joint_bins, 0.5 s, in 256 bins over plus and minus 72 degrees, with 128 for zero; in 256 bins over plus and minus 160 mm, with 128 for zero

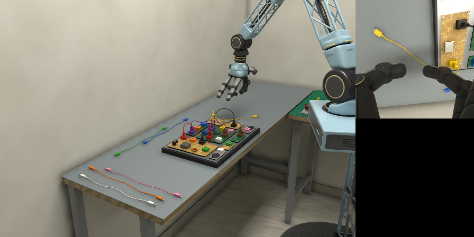R joints 54 27 12 115 -8 38 -91, 487 -402 159, 2 -1 -100, 58 81 1, 28, tips 0 -27 158, 30 124 158, 0 24 160, -30 125 157. Torso joints 497. Base. Camera 443 1474 739, 18 -92 -36, -98 -19 -3

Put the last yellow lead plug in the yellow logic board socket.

155 144 142 131 102 115 59 48 128 128 128 128 128 128 128 128 128 128 128 128 128 128 128 128
